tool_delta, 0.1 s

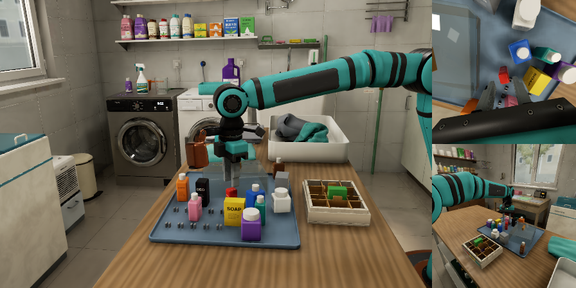R 32 376 890, 0 100 0, 43 0 -90, 37. Base. Camera 1293, -1 29 96, 100 3 0

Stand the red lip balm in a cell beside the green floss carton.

R500500530500500497500 B500500500
